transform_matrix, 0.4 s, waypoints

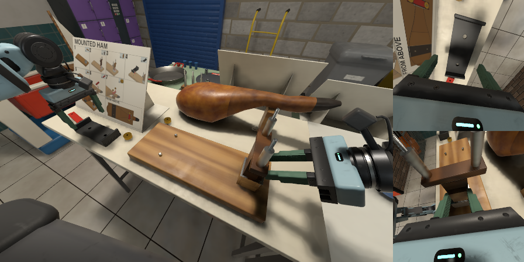R 411 -103 114, 16 80 -57, 98 -20 0, 39. L 486 490 80, 0 0 -100, -98 20 1, 94. Base. Head 14 45. Camera 220 20 376, 69 17 -70, 25 -97 0
right matrix: 0.119 0.979 0.165 0.411 0.560 -0.203 0.803 -0.103 0.820 -0.004 -0.572 0.114; gripper: 0.039
left matrix: -0.197 -0.980 -0.004 0.486 -0.980 0.197 0.005 0.490 -0.004 0.005 -1.000 0.080; gripper: 0.094
base: 0.000 0.000 0.000
head: 0.248 0.779

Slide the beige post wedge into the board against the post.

right matrix: 0.119 0.979 0.165 0.411 0.560 -0.203 0.803 -0.103 0.820 -0.004 -0.572 0.096; gripper: 0.029
